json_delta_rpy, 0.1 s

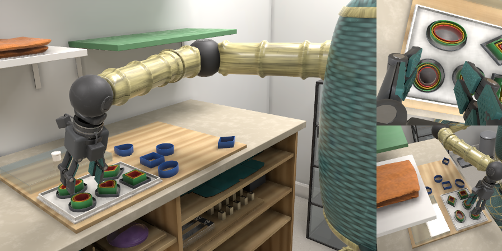R 687 265 84, 38 -10 -92, -29 -96 -1, 60. Camera 46 834 469, 49 -82 -31, -86 -50 -4

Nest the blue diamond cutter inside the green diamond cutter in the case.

{"arm": {"position": {"x": -6.6, "y": -21.8, "z": 0.5}, "rotation": {"roll": 1.2, "pitch": 0.6, "yaw": -2.2}}}
